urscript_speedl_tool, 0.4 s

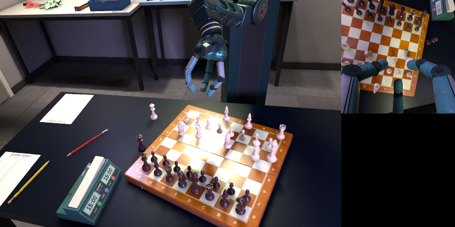R 54 427 675, -28 90 -34, -67 7 74, 41, tips 0 -31 152, 24 14 152, -24 14 152. Camera 631, -6 60 79, 100 10 0

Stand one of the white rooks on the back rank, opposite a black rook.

speedl(in_tool([-0.006, 0.001, 0.014, 0.00, 0.00, 0.00]), a=5)
rq_move(198)
set_thumb([0.000, -0.001, -0.002])
set_index([-0.010, -0.005, -0.003])
set_middle([0.009, -0.004, -0.003])
